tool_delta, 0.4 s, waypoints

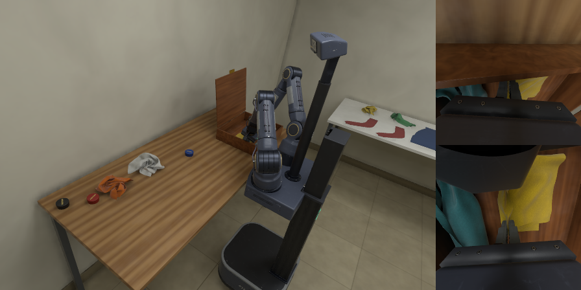R 362 974 1618, -21 97 13, -79 -25 57, 4. L 307 974 1541, -4 93 37, -79 -26 55, 4. Base. Camera 1006, 6 55 83, 99 -11 0

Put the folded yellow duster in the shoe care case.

R500496499500500500496 L501496499500500500496 B500500500
